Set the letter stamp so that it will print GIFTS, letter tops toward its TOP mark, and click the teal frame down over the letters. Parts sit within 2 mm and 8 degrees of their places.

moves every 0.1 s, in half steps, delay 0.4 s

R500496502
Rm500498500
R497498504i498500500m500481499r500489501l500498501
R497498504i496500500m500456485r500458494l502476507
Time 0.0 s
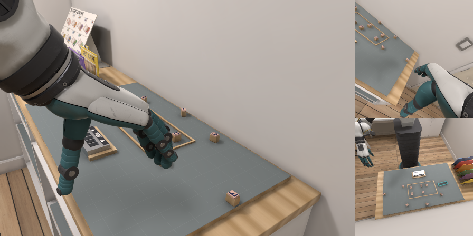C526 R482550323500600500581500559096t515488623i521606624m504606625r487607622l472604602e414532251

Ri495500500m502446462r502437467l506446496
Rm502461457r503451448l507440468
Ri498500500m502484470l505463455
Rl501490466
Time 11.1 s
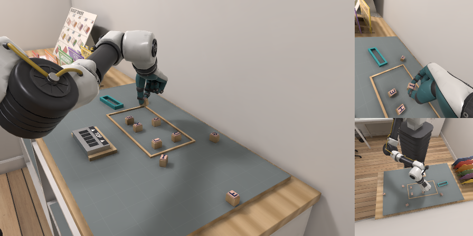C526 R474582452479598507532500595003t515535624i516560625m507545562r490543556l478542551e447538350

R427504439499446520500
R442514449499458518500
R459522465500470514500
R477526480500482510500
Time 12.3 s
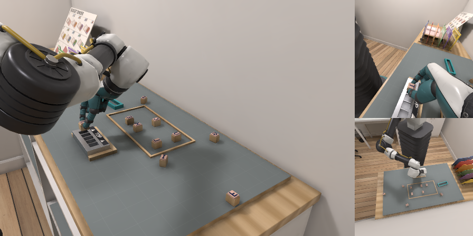C526 R439588425464590475444500583003t515535624i516560625m507545562r490543556l478542551e451531342

R500508500
R500510498
R498510500
R498510502
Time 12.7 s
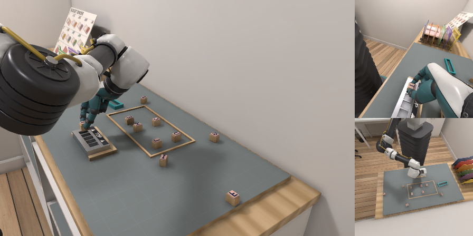C526 R439588425464590475444500583003t515535624i516560625m507545562r490543556l478542551e451532343

R498510502
R498510500
R498508500
R498508502
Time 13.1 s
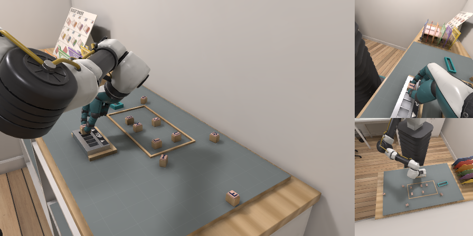C526 R439591425464590476444499583003t515535624i516560625m507545562r490543556l478542551e450533342

R498510500
R498506500
hold
hold
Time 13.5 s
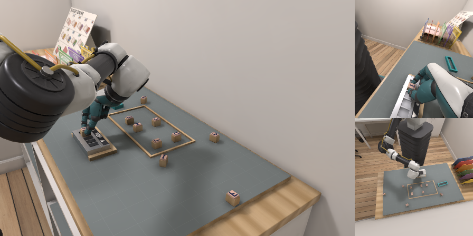C526 R439593425464590476444499583003t515535624i516561625m507545562r490543556l478542551e448535343

R498498500
hold
R500500502
hold
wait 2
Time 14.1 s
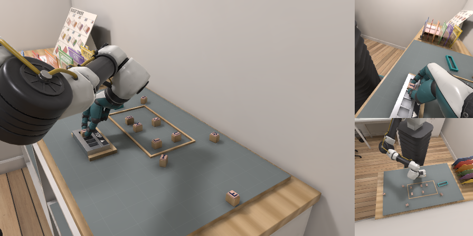C526 R439594425464590476444499583003t515535624i516561625m507545562r490543556l478542551e447536344

Rt502510497i502490497
R498498500t500501500i500499500
R498496500t500498500i500502500
R500492500t500496500i500504500
R502482502500502498500t500491500i500507500m500500502r500499502l500499501
R510470504499506496500i500507500m500499505r500498504l500499504
R531454509497514491500i500503500m500500507r500499503l500499503
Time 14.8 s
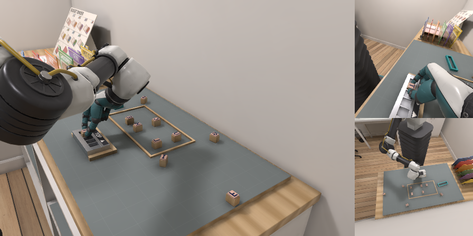C526 R439594425464590476444499583004t516534624i516561625m507545562r490543556l478542551e447536344

R558444516496522487500m500500506r500499506l501499505
R589452523495534481500m500500506
R613466527494544477500m500500502r500499505l500500503
R634480525494554475500m500500502r500500502l500500502
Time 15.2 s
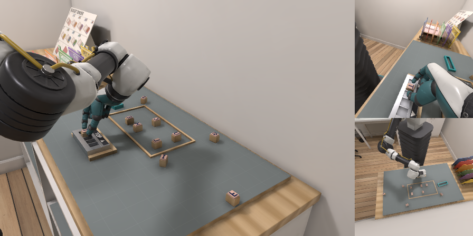C526 R440592425465591477446501584015t515526624i516569625m507545565r490542558l478541552e449534343

R649490521496560473500m500500502r500500502
R656496514497564471500i499500500
R659496509499568469500l501500501
R656496500501568472500m500499501
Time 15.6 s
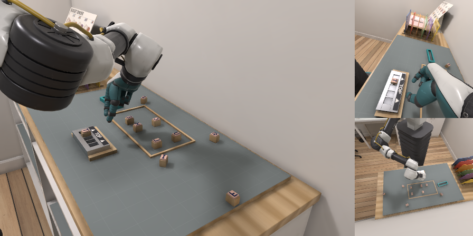C526 R458583429471594481466509594017t515525624i516569625m507544572r490540564l478540557e458521342

R647498493504566474500l500499501
R632500486506562479500
R616502483505556481500
R594512484505546483500
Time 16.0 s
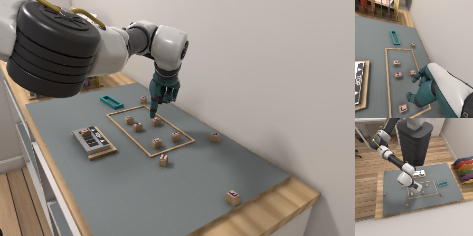C526 R490582433483598489512514598017t515525624i515569625m507544574r490540566l478540559e460518344

R571526486504536487500
R540532491501524492500
R517530495501512496500
R502518498501504496500
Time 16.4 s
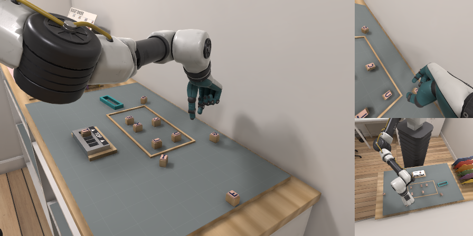C526 R519582431494600497554506584017t515525624i515569625m507543574r490540566l478539560e458523349

hold
hold
hold
hold
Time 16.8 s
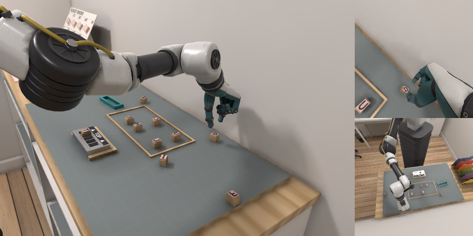C526 R530587429499600500569501572017t515525624i515569625m507543574r490540566l478539560e455529356

hold
R494496499
hold
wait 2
R498504502
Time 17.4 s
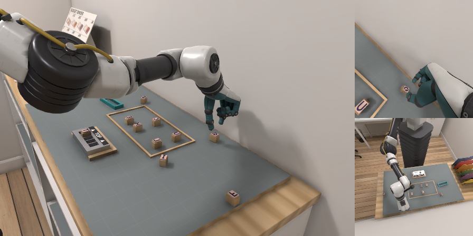C526 R530588429501600500569500572017t515525624i515569625m507543574r490540566l478539560e454530356

R498516502
R498530502
R498534502
R496532499
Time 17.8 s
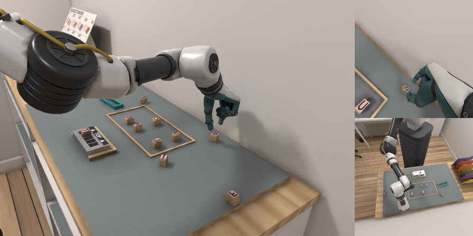C526 R530588428501600500569500572017t515525624i515569625m507543574r490540566l478539560e454530355

R496524499
hold
R496500499500500500500
hold
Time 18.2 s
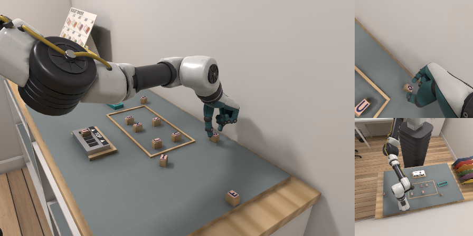C526 R530595429500600500569500572017t515525624i515569625m507543574r490540566l478539560e453532359

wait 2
Rt500504500i500496500
hold
Rt500504500i500495500
Rt500504500i501495500
Rt500504500i501495500
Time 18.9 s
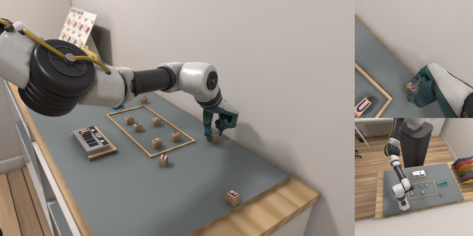C526 R530598429500600500569500572017t515525624i515569625m507543574r490540566l478539560e451534361

Ri501495500
Rt499504500i500495500
Rt500501500i500499500
Rt501508497i501493497m500500499r500500499l501501499
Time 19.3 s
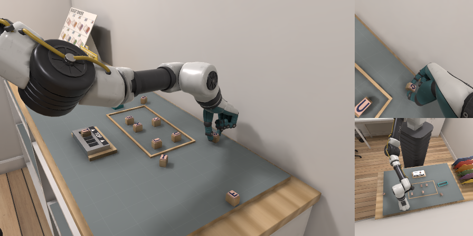C526 R530598429500600500569500572009t515529624i515564625m507543574r490540566l478539560e451534361

Rt501515495i502485494m500500497r500500497l501500497
Rt502519493i503481492l501500497
Ri503482493m500500497r500500497l501500497
R498488500m500500497r500500497l501501497
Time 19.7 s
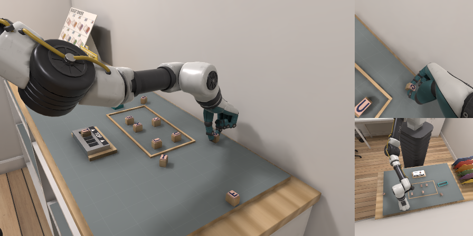C526 R530598429500600500569500572005t515532625i516561626m507543574r490540566l478539560e451534361

R498474500m500500497r500500497
R496456501500502500500m500500497r500500497l500500498
R491440505500506500500m500500497r500500497l500500498
R484434511498514500500
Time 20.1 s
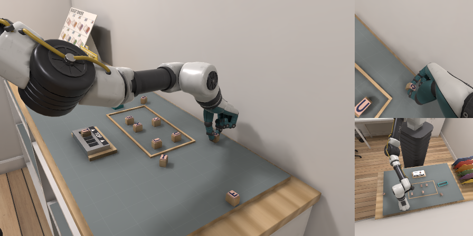C526 R530598429500600500569500572003t515533624i516559625m507543571r490540563l479539556e451534361

R477440518498526502500m500500497r500501498l500501498
R469456525500538502500
R464476530500550500500
R454490531500564498500m500501498r499501499l500501499
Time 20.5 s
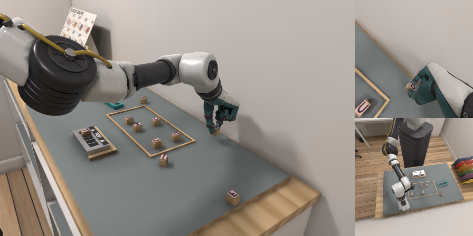C526 R529591429500600500571500571003t515533624i516559625m507544567r490540559l479540553e453531357

R447496527500576498500
R441498522500584500500
R436498519500590500500r500501499
R430498518500592500500
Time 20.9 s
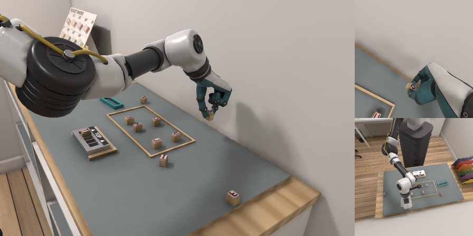C526 R524582434500600499586501551003t515533624i516559625m507544565r491541557l479541552e452533358

R428498516500590500500
R431498513498582502500
R437498510498572502500
R450498508498556500500
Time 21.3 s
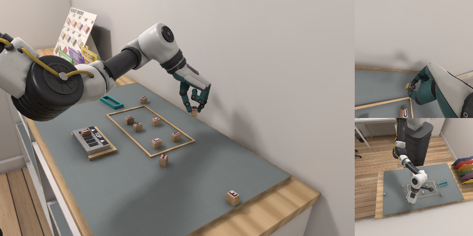C526 R513582439500600500600500496003t515533624i516559625m507545563r490542556l478542551e441543374

R465498504498540500500
R480498501498522500500
R490498500
R494496499
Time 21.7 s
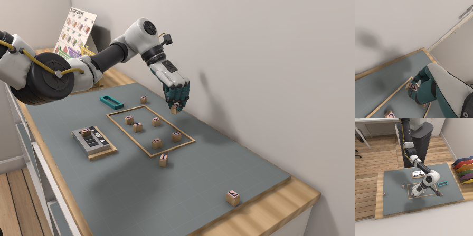C526 R500582442500600501581500442003t515534624i516559625m507545563r490542556l478542551e431544391

hold
hold
hold
B497505498
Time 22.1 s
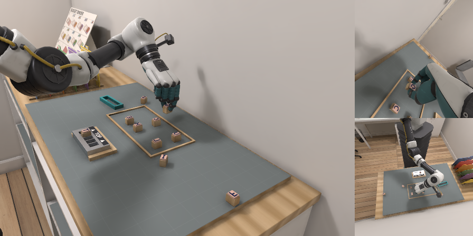C526 R495582442501600499568499427003t515534624i516559625m507545563r490542556l478542551e428543397

B493514494
R494494497 B488524490
B484533487
B481541484
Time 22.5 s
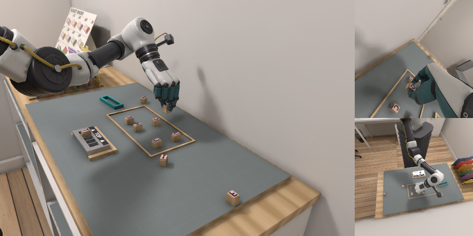C526 R495582442500600499569499427003t515534624i516559625m507545563r490542556l478542551e428543397

B478547481
B476550479
B476551479
B477550479
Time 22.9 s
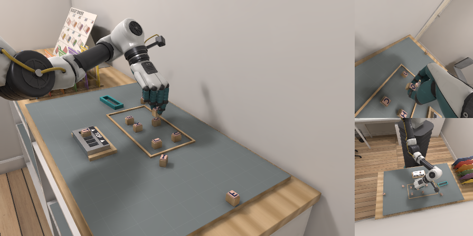C526 R485582435500600499566499425003t515534624i516559625m507545563r490542556l478542551e419544393

B478547480
B480541483
B483536486
B487527489
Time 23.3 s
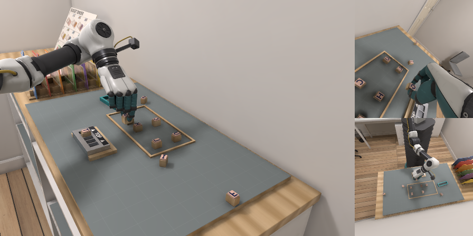C526 R465582423500600499562499421003t515534624i516559625m507545563r490542556l478542551e398543385

B492517493
B496507497
hold
hold
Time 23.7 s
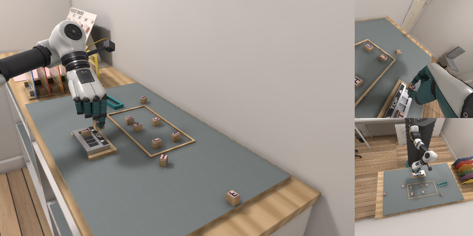C526 R449582414501600499558499418003t515534624i516559625m507545563r490542556l478542551e379543379

hold
hold
hold
hold
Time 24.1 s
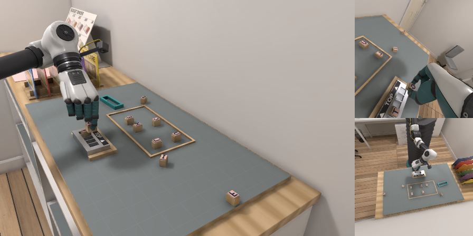C526 R447582412500600499557499418003t515534624i516559625m507545563r490542556l478542551e374543377

hold
hold
hold
hold
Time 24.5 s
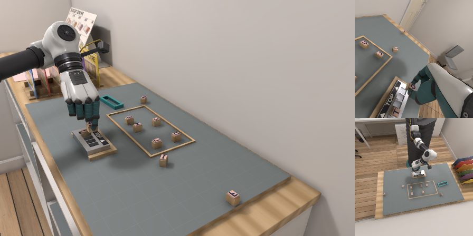C526 R447582412500600499557499418003t515534624i516559625m507545563r490542556l478542551e374543377

R496502499500502500500
R494508499
R494516499
R496520499
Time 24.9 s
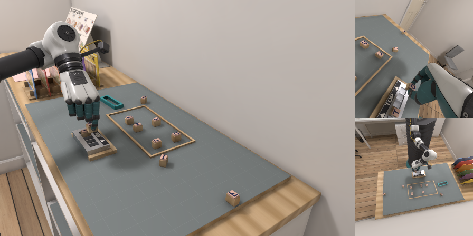C526 R447582412500600499557499418003t515534624i516559625m507545563r490542556l478542551e374543377

R498518500
R498514500
hold
hold
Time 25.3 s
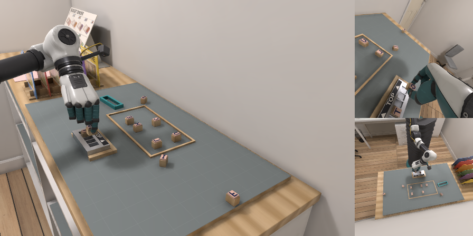C526 R447585412500600499556499417003t515534624i516559625m507545563r490542556l478542551e374543378

hold
hold
hold
R498496498
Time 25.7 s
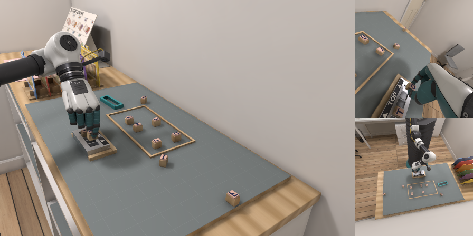C526 R447588412500600499556499417003t515534624i516559625m507545563r490542556l478542551e373544378

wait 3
R498498498
R496502497
R496506499
R496508499
R498508500
R496508499
R496508499
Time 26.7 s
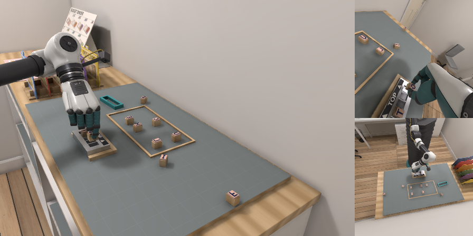C526 R447589412500600499556499417003t515534624i516559625m507545563r490542556l478542551e373544378

R496508499
R498508498
R498508500
R498508500
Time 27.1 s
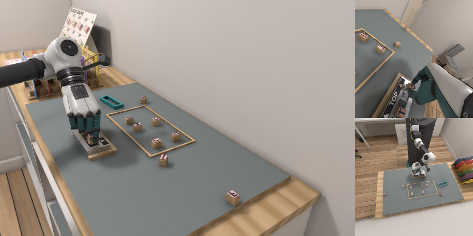C526 R447591412500600499556499417003t515534624i516559625m507545563r490542556l478542551e373544378

R496504499
hold
hold
hold
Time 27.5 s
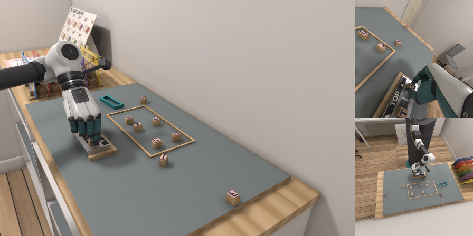C526 R447594412500600499556499417003t515534624i516559625m507545563r490542556l478542551e372544378

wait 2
Rt501512496i502488496
Rt500503499i500497499
R498496498t500499500i500502500
R498492498t500497500i500504500
R498480498t500494500i500507500m500500501r500500501l500500501
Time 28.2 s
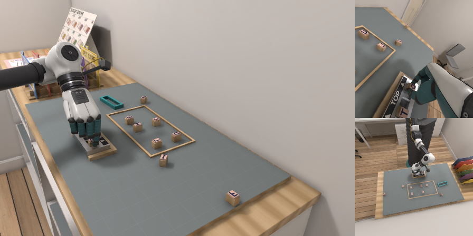C526 R447594412500600499556499417003t515533624i516559625m507545563r490542556l478542551e372544378

R503466496t500489500i499511500m500500502r500500503l500499504
R520450487500494500500m499498507r500499504l501497504
R543444475500486500500t500495500m499498508r500498506l501498505
R563452462500480500500m500499507r500500504l500500503
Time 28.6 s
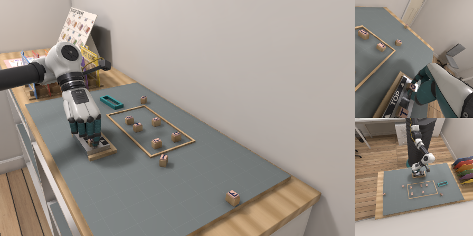C526 R447594412500600499556499417007t515531624i516562625m507545563r490542556l478542551e372544378

R573468456502476500500m500501504r500500503l500500503
R564482460502480500500m500501502r500500502
R545490471500486500500r500500502l500500502
R521496485500492500500m500500501r500500502
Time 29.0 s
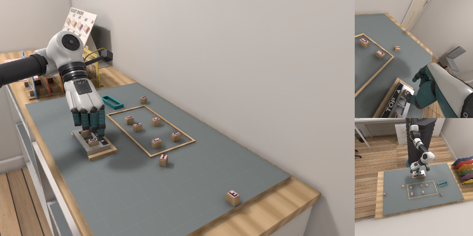C526 R451586410500600499560499420021t515521624i515572625m506543570r490541561l479539555e376543376

hold
R496496499r500499501l501500501
R496496501500500498500
hold
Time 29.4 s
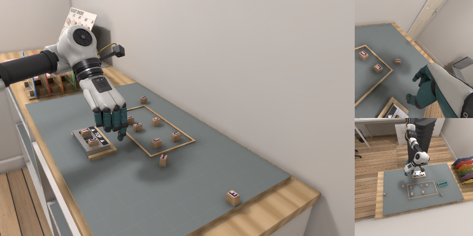C526 R464582402499600500571500429022t515521624i515573625m506543573r490541564l478539558e383539369

hold
hold
hold
B502494498
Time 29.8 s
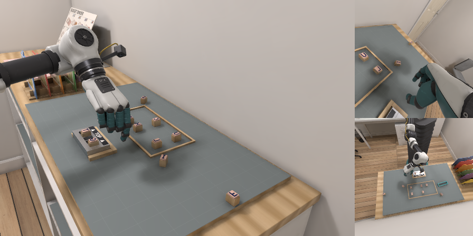C526 R465582402500600500572500430022t515521624i515573625m506543574r490540566l479539560e383539368

B505484495
B509472491
B512462488
R509502497 B515453485
B516447483
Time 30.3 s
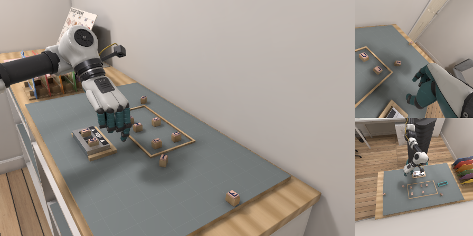C526 R466582401500600500572500430022t515521624i515573625m506543574r490540566l479539560e384539368

B518442481
B518441480
B518442481
B517445482
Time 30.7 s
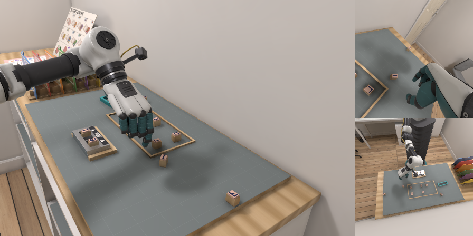C526 R482582394500600500569500428022t515521624i515573625m506543574r490540566l479539560e400539363

B515451484
B512459487
B510469490
B507479493
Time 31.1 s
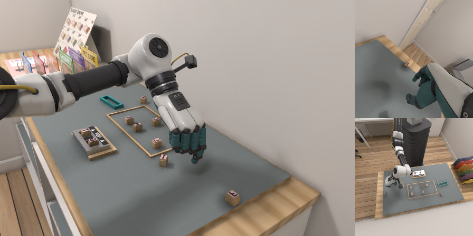C526 R510582379500600500565500424022t515521624i515573625m506543574r490540566l479539560e425539353

hold
hold
hold
hold
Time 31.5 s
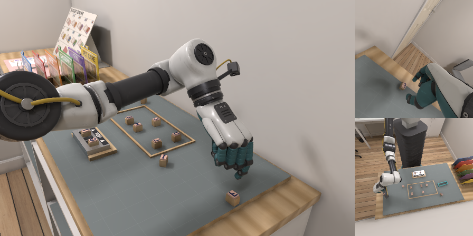C526 R529582368500600500562500421022t515521624i515573625m506543574r490540566l479539560e443540345

hold
hold
hold
hold
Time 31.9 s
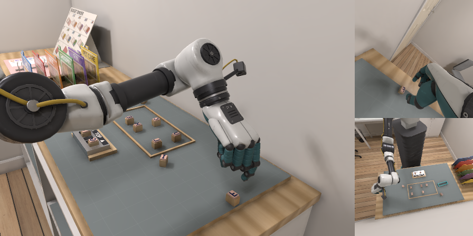C526 R530581367500600500561500421022t515521624i515573625m506543574r490540566l479539560e445540344

hold
R496504499
R501516496
R501532496
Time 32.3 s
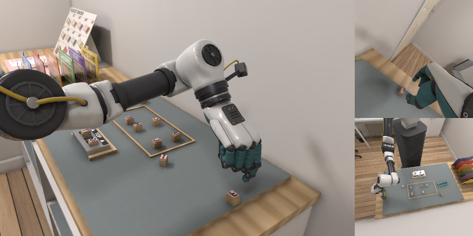C526 R531582366500600500561500421022t515521624i515573625m506543574r490540566l479539560e445539345

R500544498
R498550500
R496546499
R496536501
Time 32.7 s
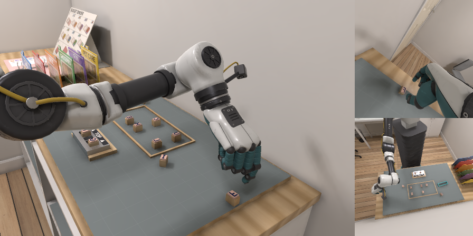C526 R531584366500600500561500421022t515521624i515573625m506543574r490540566l479539560e445539345

R496524499
R498510500
hold
hold
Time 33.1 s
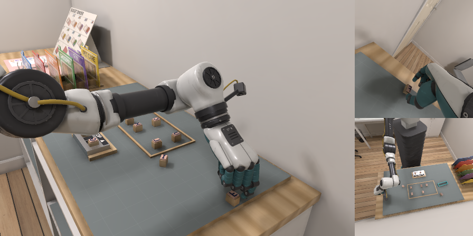C526 R532594366500600500561500421022t515521624i515573625m506543574r490540566l479539560e444540347

hold
R496496497t500504500i500496500
hold
Ri500496500
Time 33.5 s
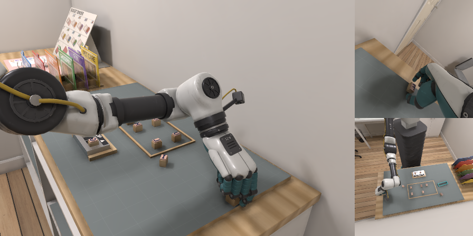C526 R532598366500600500561500421022t515521624i515573625m506543574r490540566l479539560e444539349

Rt500503500i500496500
Ri500496500
Rt500503500i500496500
Rt500503500i500496500
Ri500496500
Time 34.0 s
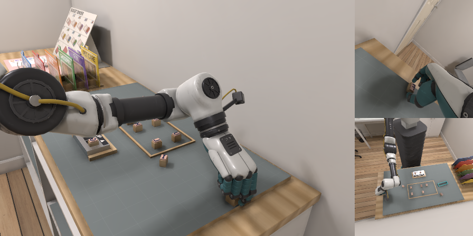C526 R532598366500600500561500421017t515525624i515569625m506543574r490540566l479539560e444540349

Rt500503500i501496500
Ri501496499
Rt501511497i502489496m500500498r500500498l500500498
Rt501518495i502483494m500500497r500500497
R496488499t502519494i503483494m500500497r500500497l501500497
